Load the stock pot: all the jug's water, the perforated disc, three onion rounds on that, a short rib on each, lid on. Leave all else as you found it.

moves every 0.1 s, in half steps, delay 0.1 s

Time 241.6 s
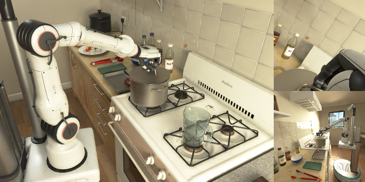C531 R519642547520593530572465559000t521559675i532573676m508570676r486561579l469560572e424560427

R500506497
R499508496i499493497
R499512496t503519492
R500496497
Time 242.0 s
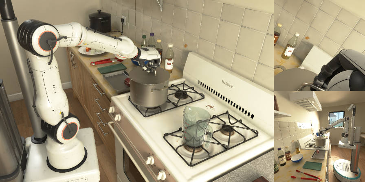C531 R519643547520593531572464559000t521560675i533572676m508570676r486561579l469560572e424560427

hold
hold
hold
hold
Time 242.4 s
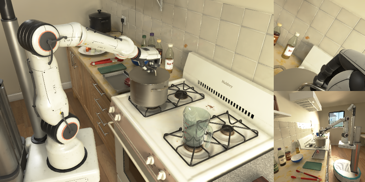C531 R519643547520593531572465559000t522561674i533573676m508570676r486561579l469560572e424560427

hold
R497498497t502513495i498495498m500496497r500499502l501499502
Rt500502500i499500500m501503500l501497504
Rt500493502i501506501m501508501r500497508l501497508
